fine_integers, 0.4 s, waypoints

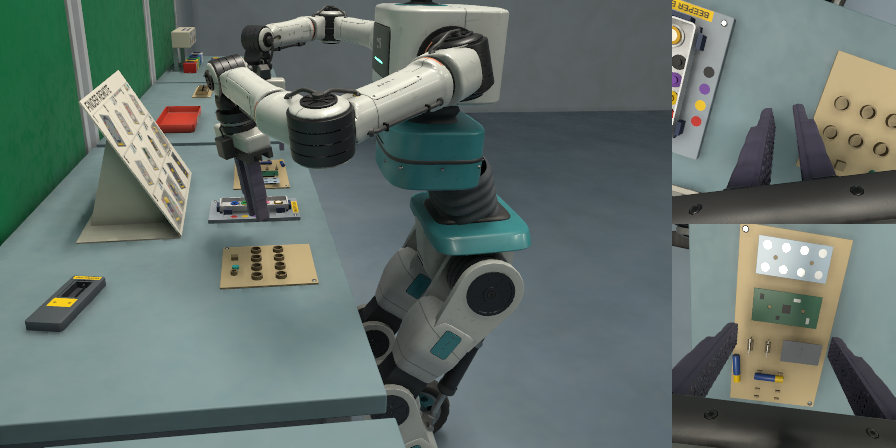R 400 -279 880, 1 0 -100, 100 6 1, 98. L 389 144 860, -16 -10 -98, -50 86 0, 21. Base. Camera 334 1197 1252, -8 -93 -37, -100 8 2
40047,-27897,88017,21560,22807,91,9828,38908,14410,85962,7714,-28587,790,2083,0,0,0

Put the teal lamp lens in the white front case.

40036,-27884,88019,21557,22802,74,9828,41822,27004,85180,12172,-25628,2034,2083,20,-3,-1
